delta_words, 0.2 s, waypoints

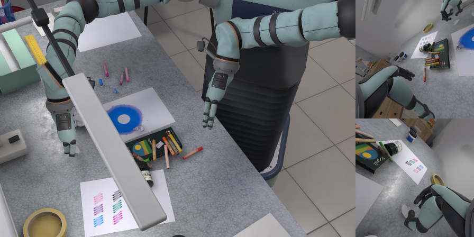R -230 935 680, -3 99 16, 15 16 -98, 9, tips 15 24 90, 14 55 92, 6 37 62. L 125 877 761, 0 100 0, 28 0 96, 81, tips 13 10 103, 18 -89 104, 3 -89 105. Camera 963, 3 77 64, 100 -4 0

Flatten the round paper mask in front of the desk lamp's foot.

R left 1 down 5 away 5 tipnear 6 tipright 1 open 1t500500500i500500500m500500500 L away 1 tipaway 0
